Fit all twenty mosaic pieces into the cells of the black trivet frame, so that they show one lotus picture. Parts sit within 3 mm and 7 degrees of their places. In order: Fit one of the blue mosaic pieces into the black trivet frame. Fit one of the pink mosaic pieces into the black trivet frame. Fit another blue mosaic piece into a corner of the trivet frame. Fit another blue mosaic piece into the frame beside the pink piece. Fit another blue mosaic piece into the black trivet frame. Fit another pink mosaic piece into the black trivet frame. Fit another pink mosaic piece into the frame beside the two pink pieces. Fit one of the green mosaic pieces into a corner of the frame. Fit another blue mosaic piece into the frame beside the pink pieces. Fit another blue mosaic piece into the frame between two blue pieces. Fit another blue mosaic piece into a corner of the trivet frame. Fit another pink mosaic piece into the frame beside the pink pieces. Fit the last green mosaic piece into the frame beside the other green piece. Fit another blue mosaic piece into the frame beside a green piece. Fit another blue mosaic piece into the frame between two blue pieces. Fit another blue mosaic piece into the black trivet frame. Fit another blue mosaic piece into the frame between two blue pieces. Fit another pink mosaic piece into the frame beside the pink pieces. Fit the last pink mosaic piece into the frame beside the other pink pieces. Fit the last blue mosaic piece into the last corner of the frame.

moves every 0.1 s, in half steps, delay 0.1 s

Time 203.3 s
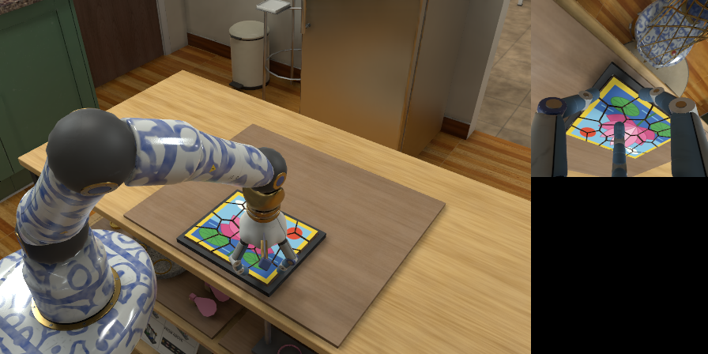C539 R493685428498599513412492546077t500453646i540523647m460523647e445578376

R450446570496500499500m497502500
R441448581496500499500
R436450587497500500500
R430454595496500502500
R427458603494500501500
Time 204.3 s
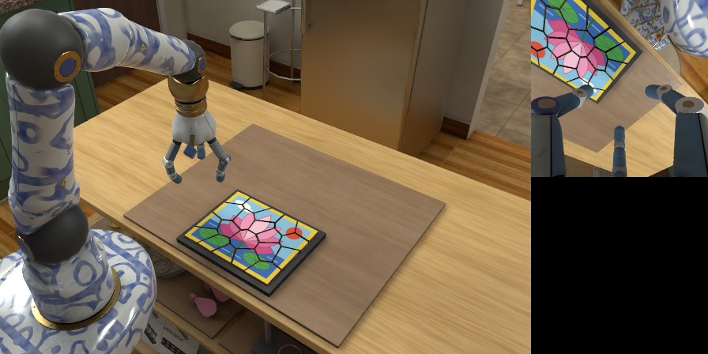C539 R455661475500600503412499547083t500450646i543525647m457525647e426564410

R440496595496500502500e515504529
R454502573498498503500e512504514
R466504555499496502500
R482504534
hold
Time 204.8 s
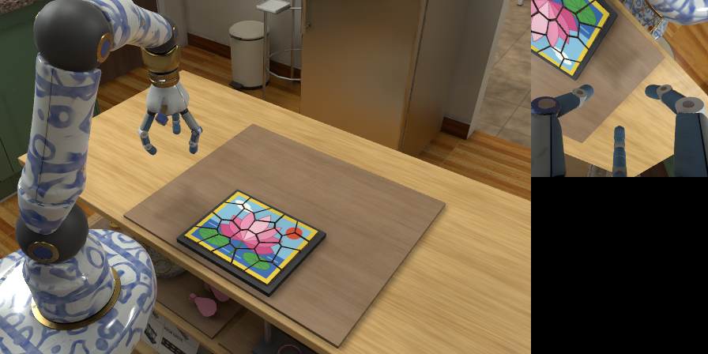C539 R445660488500600500412500547083t500450646i543525647m457525647e434567420

hold
hold
hold
hold
hold
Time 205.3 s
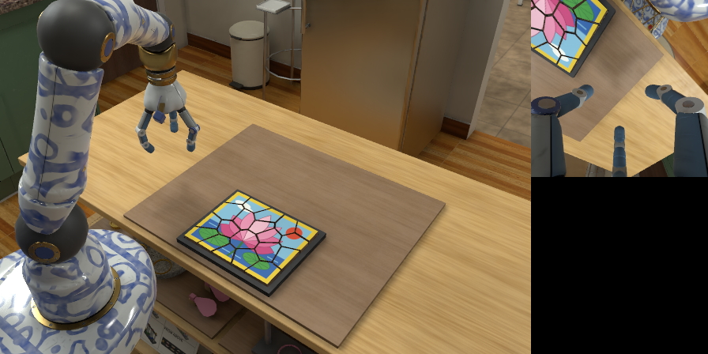C539 R445660488500600501412499547083t500450646i543525647m457525647e434567419

hold
hold
hold
hold
hold
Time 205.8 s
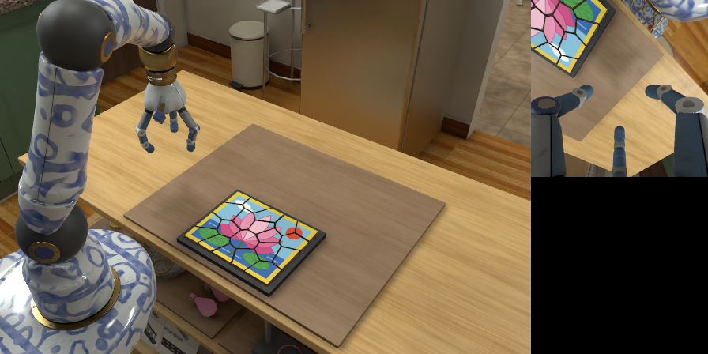C539 R445660488500600501412499547083t500450646i543525647m457525647e434567419

done
